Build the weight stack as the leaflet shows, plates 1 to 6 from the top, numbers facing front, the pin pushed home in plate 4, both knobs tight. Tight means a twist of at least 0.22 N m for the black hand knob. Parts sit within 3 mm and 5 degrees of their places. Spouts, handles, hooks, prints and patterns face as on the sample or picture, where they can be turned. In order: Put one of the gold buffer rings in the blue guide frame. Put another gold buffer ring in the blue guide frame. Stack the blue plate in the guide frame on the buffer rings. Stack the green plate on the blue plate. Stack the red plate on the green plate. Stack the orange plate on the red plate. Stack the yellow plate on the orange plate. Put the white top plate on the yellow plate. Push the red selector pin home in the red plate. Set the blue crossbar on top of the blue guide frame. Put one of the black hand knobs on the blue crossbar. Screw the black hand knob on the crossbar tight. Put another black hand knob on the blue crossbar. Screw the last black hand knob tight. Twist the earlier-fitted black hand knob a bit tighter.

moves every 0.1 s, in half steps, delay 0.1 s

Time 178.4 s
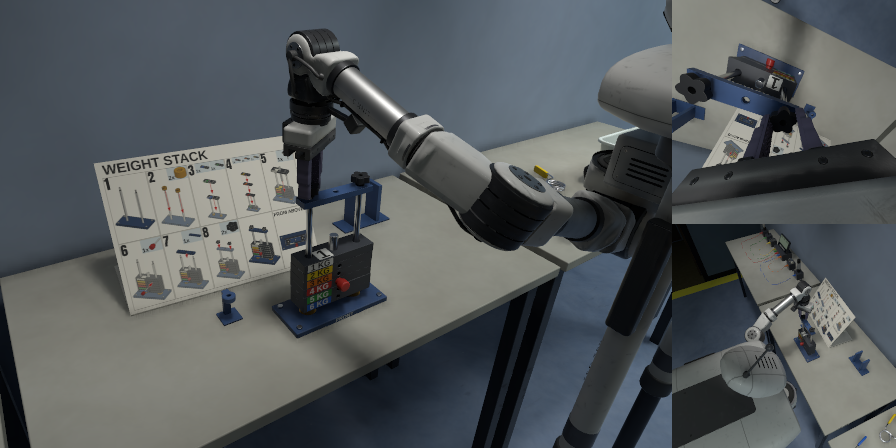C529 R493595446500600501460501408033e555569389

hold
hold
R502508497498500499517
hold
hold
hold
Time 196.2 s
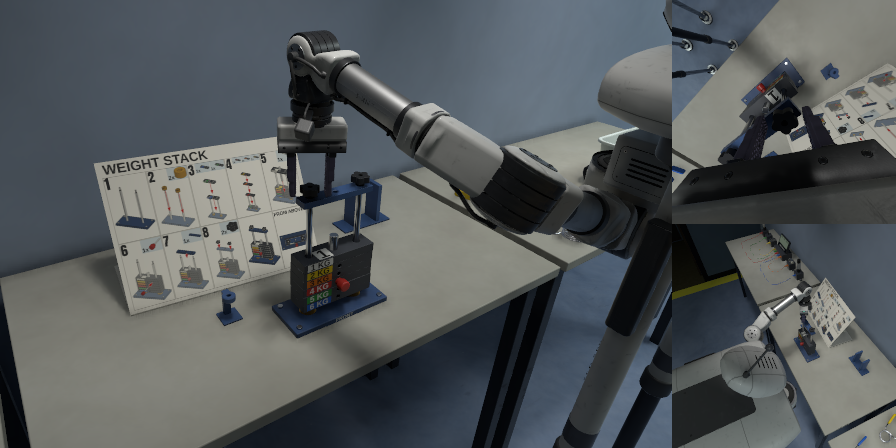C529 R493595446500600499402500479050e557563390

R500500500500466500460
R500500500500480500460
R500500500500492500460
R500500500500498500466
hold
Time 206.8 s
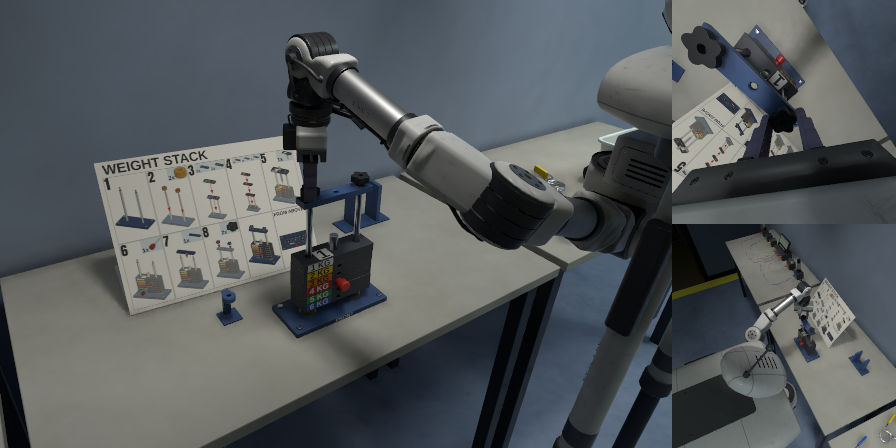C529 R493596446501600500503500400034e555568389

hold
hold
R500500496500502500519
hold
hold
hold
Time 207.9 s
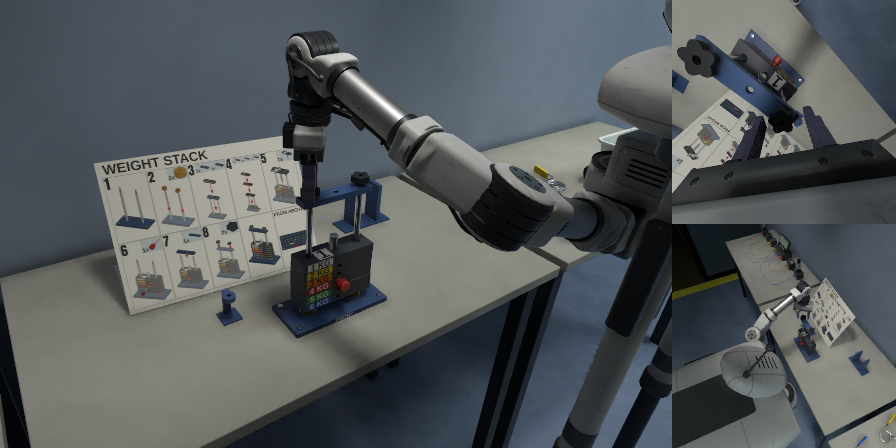C529 R493595446501600500497500400052e555569389

R524468518500482500500
R542476531500470500500
R561486543500456500500
R571496549500450500500
R571502549501450498500e510488495
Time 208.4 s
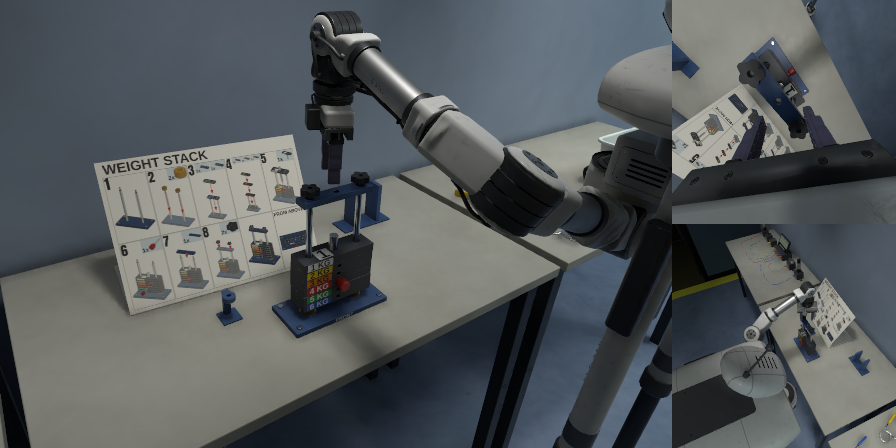C529 R503588453500600500523500403052e557563390

R561512543501456498500
R544524532501468498500
R526530519501480498500
R512532507
R503526502500498500460
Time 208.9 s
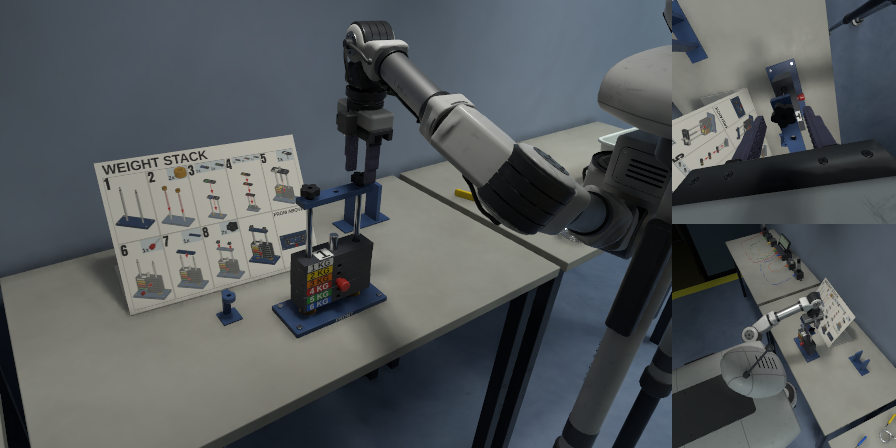C529 R516593461500600500551500414052e559562388

R500514500500500500460
R500502500500500500460
R500500500500500500460
R501500498500500500466
hold
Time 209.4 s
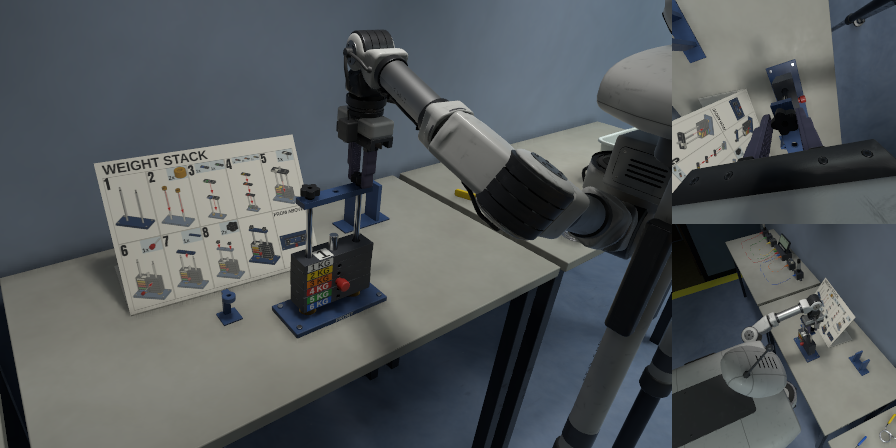C529 R516596462500600500551500414033e559563387

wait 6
R501500498500538500500
R501500498498576499500
R501500498498604499500e492512502
R501500498498614499500e497504501
R499500497499610502500e503494499
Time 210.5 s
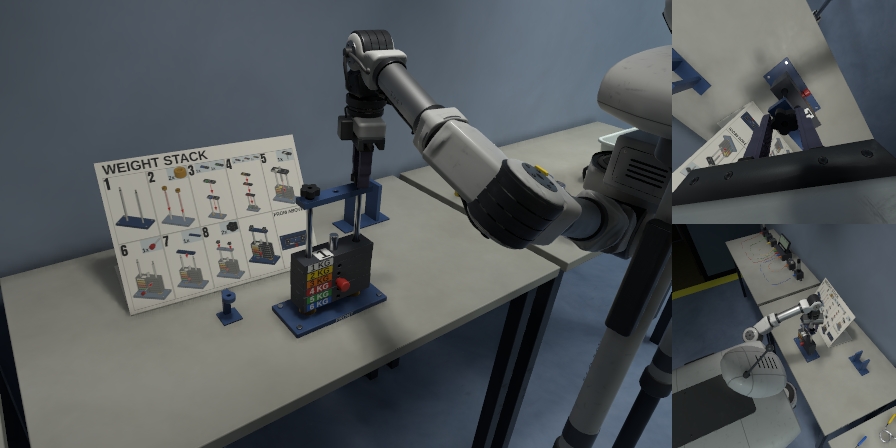C529 R516596462501600500508500400033e557566387

R499500497499594502500e503496499
R498500499499558502500
R498498499
hold
hold
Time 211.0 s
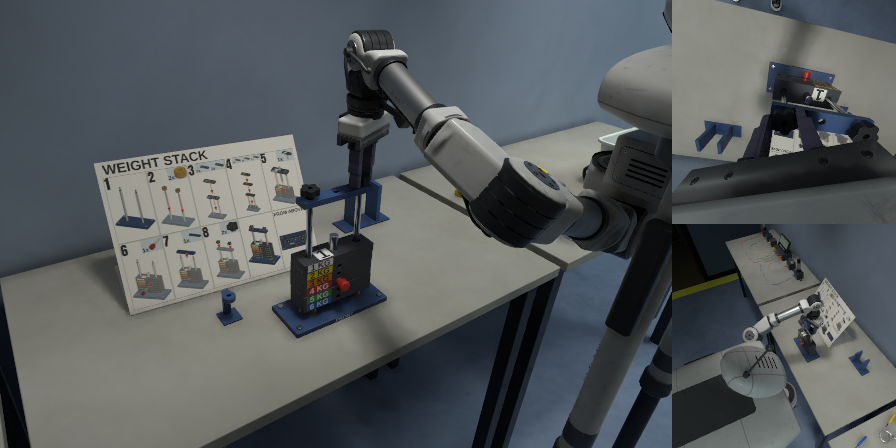C529 R516596462500600500447500415033e557566387

R500500500500502500519
hold
hold
hold
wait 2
R501490498
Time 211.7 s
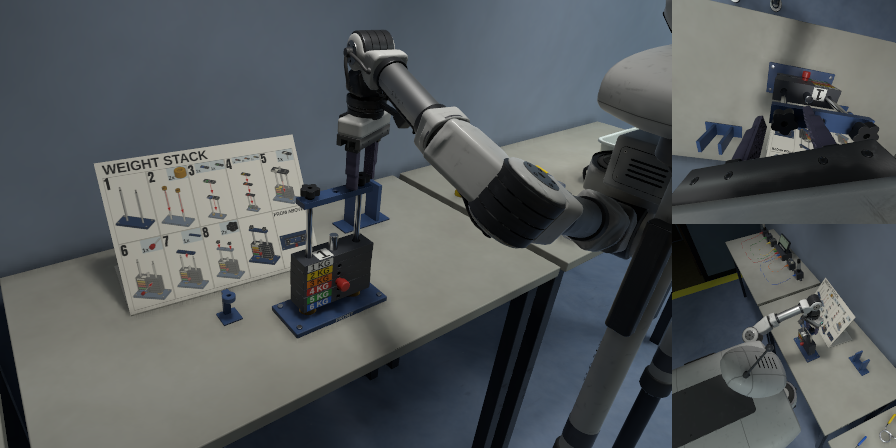C529 R516596461500600500446500416052e557566387

R503474495
R508458486
R518448476
R527444460
R537446445e529494469
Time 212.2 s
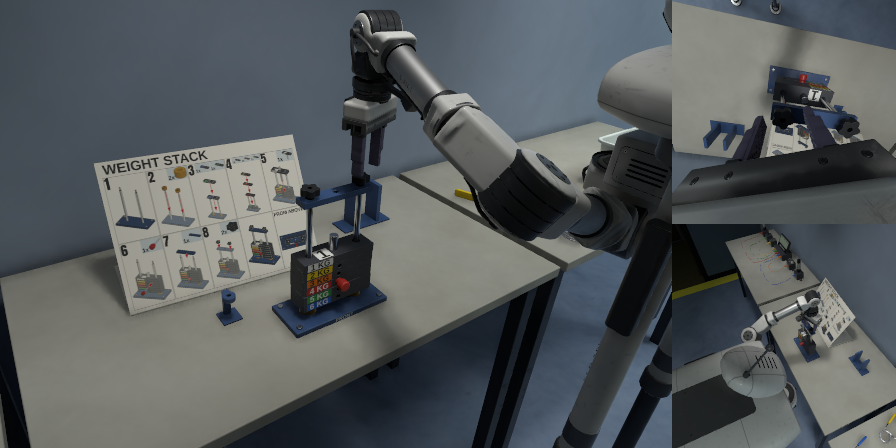C529 R518587458500600500446500416052e559563387

R537454445e532494468
R524472465e522492480
Re509494494
hold
hold
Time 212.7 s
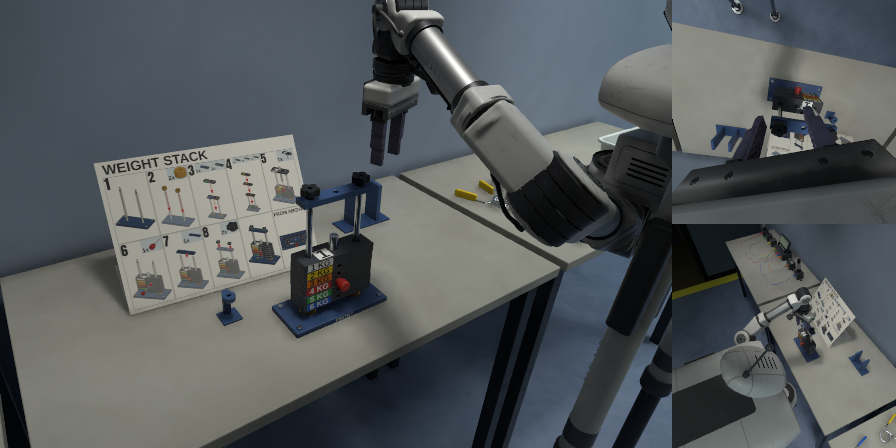C529 R524579449500600500446500416052e566561381

hold
hold
hold
hold
hold
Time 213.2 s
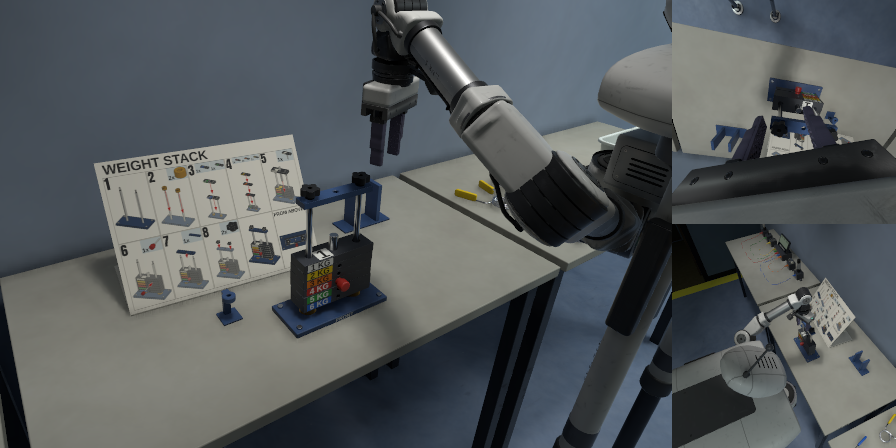C529 R524579449500600500446500416052e566561381

hold
hold
hold
hold
hold
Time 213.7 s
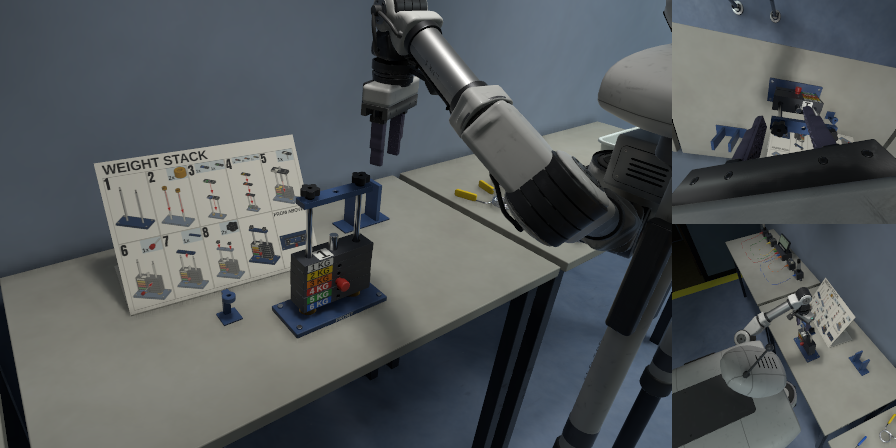C529 R524579449500600500446500416052e566561381

done
